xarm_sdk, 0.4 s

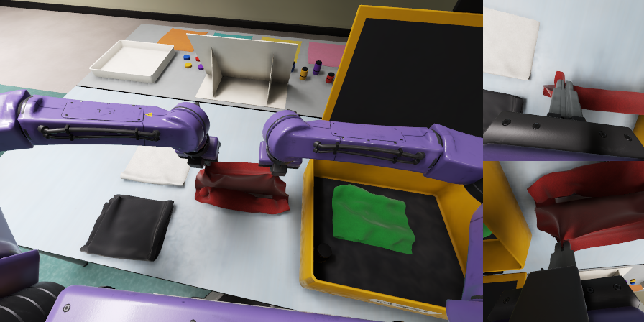R 463 -52 153, 32 -1 -95, 0 100 -1, 2. L 465 141 156, 33 0 -95, -2 -100 -1, 2. Base. Head 6 54. Camera 123 7 645, 58 6 -81, 10 -100 0
right.set_servo_cartesian([462.8, -52.4, 153.4, -179.3, 18.6, -179.6])
right.set_gripper_position(18)
left.set_servo_cartesian([464.7, 140.9, 155.5, -179.7, -19.0, -1.5])
left.set_gripper_position(19)
base.move(0.0, 0.0, 0.0)
head.move(5.7, 54.4)

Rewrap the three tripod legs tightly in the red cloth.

right.set_servo_cartesian([456.7, -52.8, 158.2, -179.3, 19.8, -179.7])
right.set_gripper_position(10)
left.set_servo_cartesian([458.5, 140.5, 161.2, -179.6, -20.1, -1.5])
left.set_gripper_position(5)
head.move(5.7, 54.5)
